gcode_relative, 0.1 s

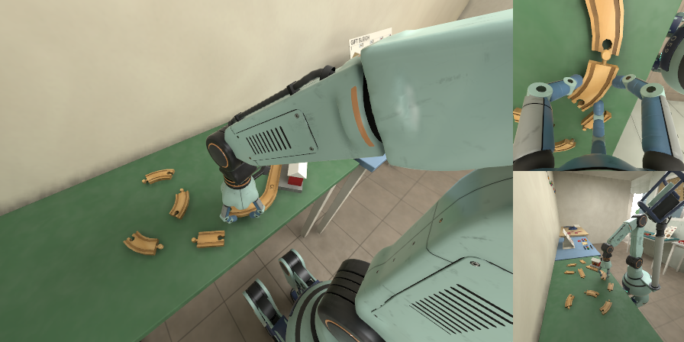R 305 45 40, 1 0 -100, -91 41 0, 46, tips 0 -35 147, 27 15 146, -24 14 146. Base. Camera 84 163 504, 52 -40 -76, -61 -79 0

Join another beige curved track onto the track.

G91 G1 X-0.1 Y-1.2 Z-2.1 A0.0 B0.0 C0.0 S31.1
